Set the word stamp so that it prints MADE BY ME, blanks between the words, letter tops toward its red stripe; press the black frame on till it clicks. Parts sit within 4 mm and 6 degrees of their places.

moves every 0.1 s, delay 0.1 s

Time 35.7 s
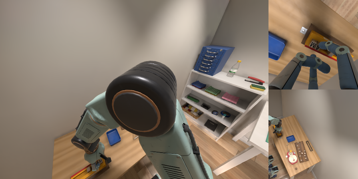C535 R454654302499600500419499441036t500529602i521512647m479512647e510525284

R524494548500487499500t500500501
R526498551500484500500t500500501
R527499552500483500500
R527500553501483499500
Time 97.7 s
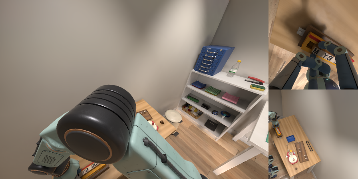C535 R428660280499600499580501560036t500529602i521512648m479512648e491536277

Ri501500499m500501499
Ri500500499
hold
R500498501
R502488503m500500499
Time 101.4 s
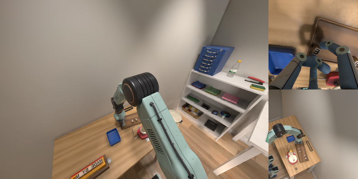C535 R473671369500600499599500515037t500529602i522513647m478513646e508547318

hold
Ri497498501m503498501
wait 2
Ri497499501m503498501
Ri497499500
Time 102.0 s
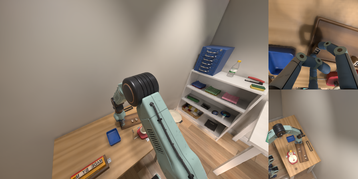C535 R473671369500600499599500515032t500529602i519511648m481511648e508547318

Ri497498500m503498500
Ri496498499m503498500
Ri496498500m504498500
Ri496498499
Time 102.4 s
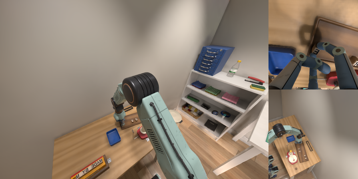C535 R473671369500600499599500515029t500529602i517509648m483509648e508547318

Rm504499500
Rm505499499
hold
R500499500
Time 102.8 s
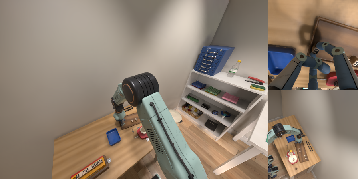C535 R473671369500600499599500515028t500529602i517508649m484509649e508547317

R500490500i496500499
R498479498
R493468488500499500500
R487463477500498500500
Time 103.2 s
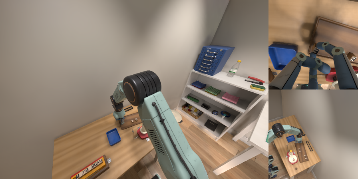C535 R472663366500600499599500515028t500529602i517509649m484509649e510542313

R481467464500495500500
R475475455500493500500
R472483450500493499500
R470489448499492500500
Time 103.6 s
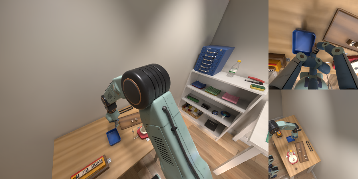C535 R462651348501600500597499524028t500529602i517509649m484509649e510533300

R470495447499491500500
R470499447499492500500
R470500447499492500500
R469500447499491501500
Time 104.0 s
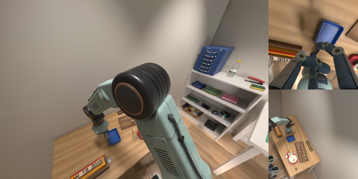C535 R448649324501600500593499536028t500529602i517509649m484509649e507530291

R470500447500491501500
R470501447500492500500
R470501447499492500500
R469501447499492500500
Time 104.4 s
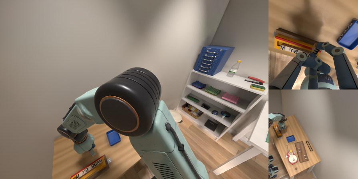C535 R436650300501600501588499548028t500529602i517509649m484509649e500531283

R471500450499493501500
R474502453499494501500
R480506466
R486510477499498500500
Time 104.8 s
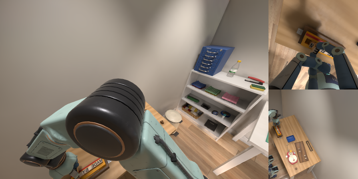C535 R425651280501600501583499555028t500529602i517509649m484509649e493534276

R493507489
hold
R500499500
hold
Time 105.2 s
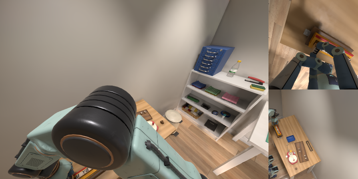C535 R423653277501600500583500556028t500529602i517509649m484509649e491535275

R500501500
R501504501
R502507502499500500500
R502509502
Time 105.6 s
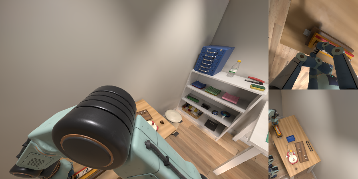C535 R423654277501600499583500556028t500529602i517509649m484509649e491535275

R503510502
R502510501
R500509500
R500508500
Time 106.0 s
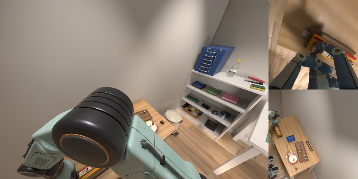C535 R424658278501600499583500556028t500529602i517509649m484509649e489537276

R500506500
R500503500
hold
hold
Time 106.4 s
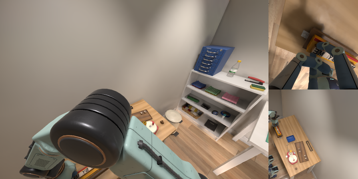C535 R424660278501600499583500556028t500529602i517509649m484509649e488538276

Ri503502500m497502500
hold
hold
Ri503502500m497502500
hold
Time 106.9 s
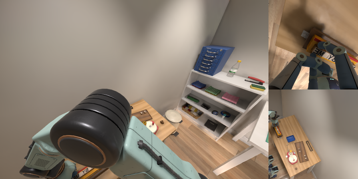C535 R424660278501600499583500556035t500529602i521511649m480511649e488538276

Ri502502500m497502500
Ri502502499
Rm498502499
Rm498502499
Ri500500499
Rm500500499
Rm501499499
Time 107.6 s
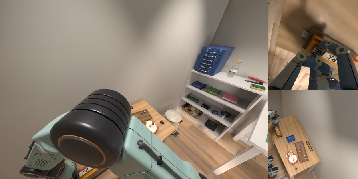C535 R424660278501600499583500556038t500529602i522513647m477513648e488538276

R500498500t500488520i496498500m504497499
R501488503t500454541i507504499m493504499
R504477508500498500500t500437541i512507500m488507500
R511478524500495500500m488507500
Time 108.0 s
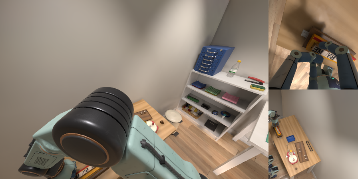C535 R425655280501600499582500557029t500493639i525515647m474515647e492535276

R519485541500491499500t500470507i508505500m492505500
R524493552500486499500t500488501
R525498555501482499500
R526500556501480499500
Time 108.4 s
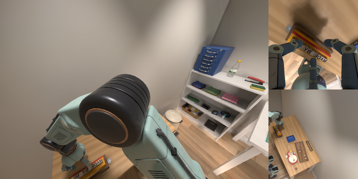C535 R434651300501600499569500572061t500462646i533519647m466520647e499532284

R526499556501479500500
R526500557501478500500
R525500556501478499500
R525500555501478499500
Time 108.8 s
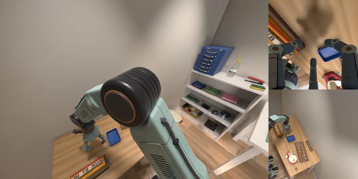C535 R445651326501600500543499590062t500461646i533519647m466520647e504532292

R525500555502478500500
R525500555502478500500
R526500556501478500500
R525500557501478500500
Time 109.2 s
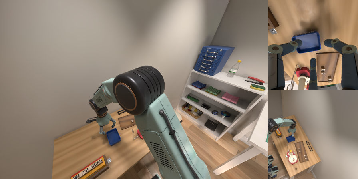C535 R456651351500600502511498599062t500461646i533520647m466520647e507535302

R525500556501478500500
R526501556501478500500
R526502556502478500500
R524507555502479500500
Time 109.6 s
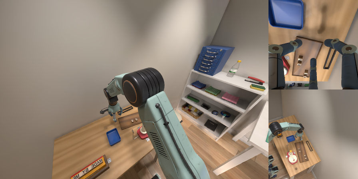C535 R467651375499600503478497597062t500461646i533520647m466520647e510541313

R524512555501479500500
R522518550501482500500
R521523545501486500500
R515523533501491500500
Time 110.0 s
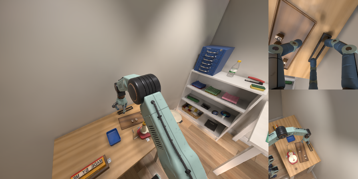C535 R477658398498600503453497588062t500461646i533520647m466520647e513554327

R509520522501495500500
R504513511
hold
hold
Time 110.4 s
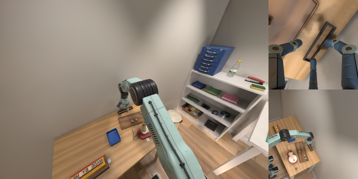C535 R479664404498600503449496586062t500461646i533520647m466520647e513561331

hold
hold
hold
Rt500501501i517509501m484509501
hold
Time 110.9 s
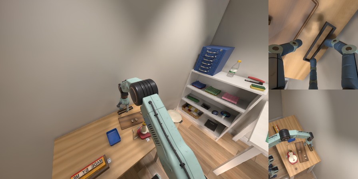C535 R479664404498600504449496586065t500461646i536521647m464521647e513560331

Rt500501500i517509500m483509500
Ri514509499m485508499
Ri511507499m488507499
Ri509506499m491506499
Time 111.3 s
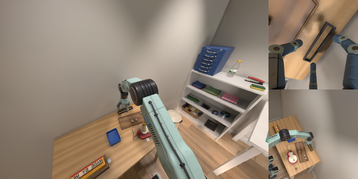C535 R479664404498600504449496586095t500463646i556532647m444532648e513560331

Ri507504499m492505499
Ri506503499m493504499
Ri505503500
Ri504502500
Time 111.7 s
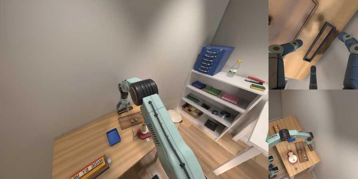C535 R479664404498600504449496586109t500463646i564537647m435538647e513560331

hold
hold
R501507506500499500500
R502515512
R502520512
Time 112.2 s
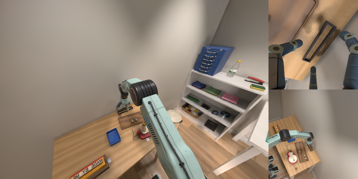C535 R479667406498600503448496585110t500463646i566538647m435538646e513564333

R502521509
R501517504
R501512501
R501507499500500499500
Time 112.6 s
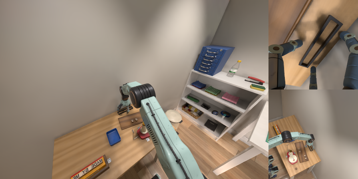C535 R480675408498600503448496585110t500463646i566538647m435538646e512570336

R502503497499500498500
R502501495498500498500
R502500496497500499500t500501500
R502500498t500500501
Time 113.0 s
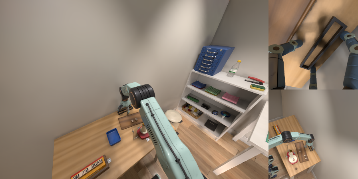C535 R481675407500600501448500585110t500463646i566538647m434538646e512570336

Rt500500501
R500500499t500499500
hold
hold
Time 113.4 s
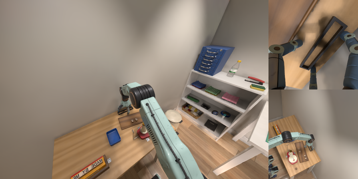C535 R481675407500600500448500585110t500462647i566538647m434538646e512570336

Ri494497500m506496500
Ri483490504m517490504
Ri483490503m517490503
Ri483490502m517490502
Ri483490501m517490500
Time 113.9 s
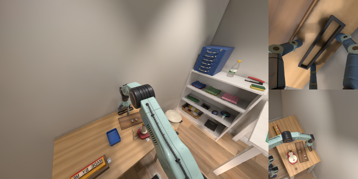C535 R481675407500600500448500585090t500462646i554531649m449529649e512570336

Ri483490500m517491499
Ri483490499m517491498
Ri483490498m513493497
Ri484491497m507496498
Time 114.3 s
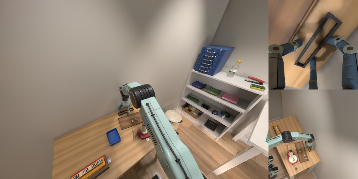C535 R481675407500600500448500585063t500462646i537522649m468519648e512570336

Ri484491496m501499499
Ri486492495
Ri496498498
Ri505503501
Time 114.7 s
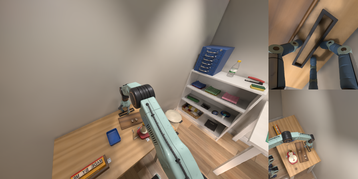C535 R481675407500600500448500585047t500462646i520512645m471517647e512570336

Ri505503502m504497500
hold
Ri501501501m502499500
Rt500505499i496497499m504498498
